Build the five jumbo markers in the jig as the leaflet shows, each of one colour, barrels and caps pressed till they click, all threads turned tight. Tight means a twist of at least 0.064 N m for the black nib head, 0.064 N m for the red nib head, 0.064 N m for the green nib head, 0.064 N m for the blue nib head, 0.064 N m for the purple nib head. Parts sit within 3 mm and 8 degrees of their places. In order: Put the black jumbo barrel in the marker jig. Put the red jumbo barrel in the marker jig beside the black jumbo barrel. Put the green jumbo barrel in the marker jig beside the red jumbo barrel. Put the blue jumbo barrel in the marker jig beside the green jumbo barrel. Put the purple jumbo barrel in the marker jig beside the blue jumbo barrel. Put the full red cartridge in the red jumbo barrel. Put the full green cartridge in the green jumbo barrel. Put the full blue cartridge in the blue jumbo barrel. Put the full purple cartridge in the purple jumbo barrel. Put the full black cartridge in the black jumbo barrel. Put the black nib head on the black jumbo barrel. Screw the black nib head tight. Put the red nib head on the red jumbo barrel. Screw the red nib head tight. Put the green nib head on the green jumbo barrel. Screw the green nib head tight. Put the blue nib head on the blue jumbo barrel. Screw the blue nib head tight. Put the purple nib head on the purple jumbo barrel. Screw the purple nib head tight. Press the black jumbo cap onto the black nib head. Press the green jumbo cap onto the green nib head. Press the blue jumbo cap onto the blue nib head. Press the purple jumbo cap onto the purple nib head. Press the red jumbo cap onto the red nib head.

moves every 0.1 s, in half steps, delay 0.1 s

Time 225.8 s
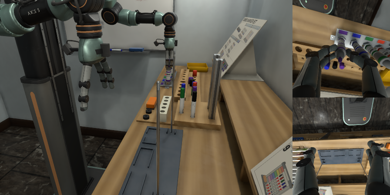C524 R468551374500600500522500598126t500425646i512574647m488574647e391502390 L532569517500600499516501599019t500519645i512483646m488482647e456502537

L500500497500614500500
L498500499500616500500
L498500499500612500500
L498500499500612500500
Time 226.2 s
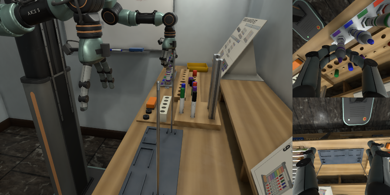C524 R468551374500600500522500598126t500425646i512574647m488574647e391503390 L533569517500600500584500554019t500519645i512483646m488482647e456502537

L498500499500602500500t500492498m500504499
L500500500500560500500t500491497i500510497
Lm500501500
Li500512497
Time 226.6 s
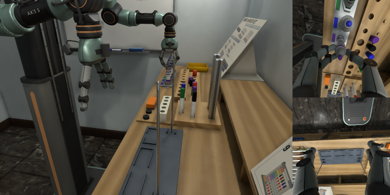C524 R468551374500600500522500598126t500425646i512574647m488574647e391503390 L533569516500600500600500490017t500518645i512480647m488487645e456502536

hold
L499498504t500495498i500508498
L499498504500498500500t500499500i500502500
L500494503500496500500t500501500i500499500m500499500
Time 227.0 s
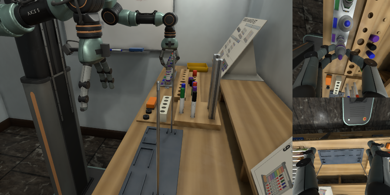C524 R468551374500600500522500598126t500425646i512574647m488574647e391503390 L533569516500600500599500489018t500518645i512479647m488487646e456502536

L500488503t500502500i500498500m500497500
L499478502t500503500i500497500m500496500
L499456502t500506500i500495500m500493500
L500442500501486498500t500510500i500492499m500487500
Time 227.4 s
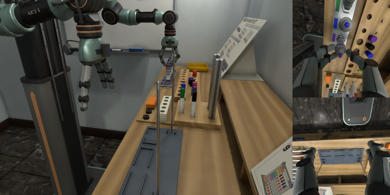C524 R468551374500600500522500598126t500425646i512574647m488574647e391503390 L533566516500600500600500491024t500521645i512477647m488483646e456502537

L510442498500446500500i500495499
L522452492500408500500m500492500
L542480488500388500500
L553510484500386500500
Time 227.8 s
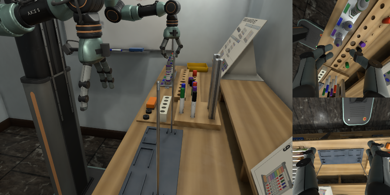C524 R468551374500600500522500598126t500425646i512574647m488574647e391503390 L536555516501600500593499537042t500530645i512471647m488471646e460499541

L558528481499384502500
L557536482500384500500
L551540486502384501500
L546542486500386500500
